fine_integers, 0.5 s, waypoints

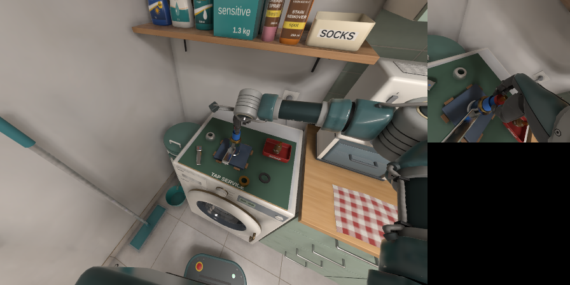R 598 5 177, 1 -2 -100, 100 6 1, 16, tips 15 30 124, 24 62 126, 7 62 125, -10 42 56, -22 42 51. Base. Head 12 48. Camera 132 13 604, 65 13 -75, 20 -98 0
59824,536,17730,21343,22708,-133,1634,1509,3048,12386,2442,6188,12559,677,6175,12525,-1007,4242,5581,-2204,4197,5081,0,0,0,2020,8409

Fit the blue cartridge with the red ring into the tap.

59828,506,16841,21350,22701,-126,138,1868,5743,11296,2086,4633,11974,583,4901,11893,-1053,4193,5639,-2167,4198,5069,-3,-18,2,2016,8407
